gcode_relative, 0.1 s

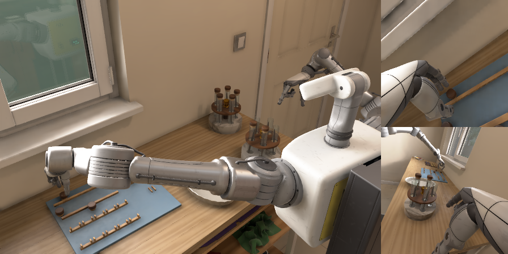R 559 -366 1026, -24 28 -93, 35 92 18, 73, tips 9 -10 133, 16 112 134, 7 47 80, -11 43 71. L 645 662 924, -1 -1 -100, -99 -16 1, 43, tips 14 -21 134, 26 -80 136, 7 -80 135, -11 -43 71. Base. Camera -424 741 1799, 73 -42 -54, -50 -86 -1

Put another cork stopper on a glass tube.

T2 G91 G1 X6.1 Y2.1 Z-6.1 A0.0 B0.0 C0.3 S42.6
